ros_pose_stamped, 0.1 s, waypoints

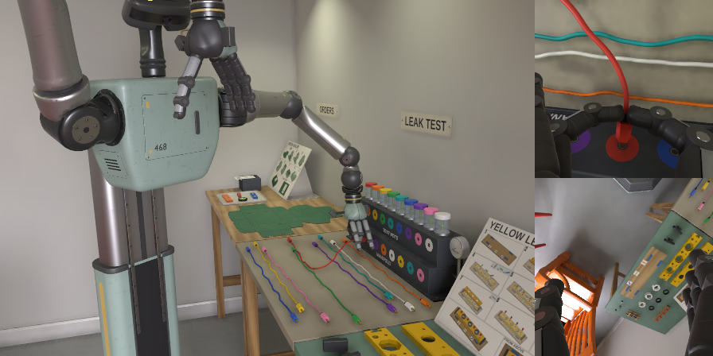R 456 -164 586, 0 0 -100, 0 100 0, 126, tips 0 -75 145, 23 74 147, 0 74 147, -23 74 147. L 221 694 44, 11 -6 -99, -79 60 -13, 1, tips 0 12 127, 23 -87 141, 0 -7 129, -23 -87 141. Base. Camera 1112 -753 628, -66 73 -20, 75 66 -4
right_pose: {position: {x: 0.4559, y: -0.1644, z: 0.5859}, orientation: {x: 0.000, y: -1.000, z: 0.000, w: 0.001}}
right_gripper: {position: 0.1261}
right_thumb: {thumb_x: 0.0000, thumb_y: -0.0753, thumb_z: 0.1451}
right_index: {index_x: 0.0230, index_y: 0.0736, index_z: 0.1467}
right_middle: {middle_x: 0.0000, middle_y: 0.0736, middle_z: 0.1467}
right_ring: {ring_x: -0.0230, ring_y: 0.0736, ring_z: 0.1467}
left_pose: {position: {x: 0.2210, y: 0.6944, z: 0.0438}, orientation: {x: -0.444, y: 0.894, z: -0.051, w: 0.038}}
left_gripper: {position: 0.0009}
left_thumb: {thumb_x: 0.0000, thumb_y: 0.0119, thumb_z: 0.1272}
left_index: {index_x: 0.0230, index_y: -0.0869, index_z: 0.1413}
left_middle: {middle_x: 0.0000, middle_y: -0.0067, middle_z: 0.1294}
left_ring: {ring_x: -0.0230, ring_y: -0.0869, ring_z: 0.1414}
base: {forward: 0.0000, left: 0.0000, turn_left: 0.000}

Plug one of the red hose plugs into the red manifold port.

right_pose: {position: {x: 0.4562, y: -0.1642, z: 0.5860}, orientation: {x: 0.000, y: -1.000, z: 0.000, w: 0.001}}
left_pose: {position: {x: 0.2233, y: 0.6964, z: 0.0428}, orientation: {x: -0.440, y: 0.896, z: -0.052, w: 0.038}}
left_gripper: {position: 0.0000}
left_thumb: {thumb_x: 0.0000, thumb_y: 0.0006, thumb_z: 0.1206}
left_index: {index_x: 0.0230, index_y: -0.0868, index_z: 0.1414}
left_middle: {middle_x: 0.0000, middle_y: 0.0116, middle_z: 0.1164}
left_ring: {ring_x: -0.0230, ring_y: -0.0868, ring_z: 0.1414}
base: {forward: 0.0000, left: -0.0002, turn_left: 0.000}
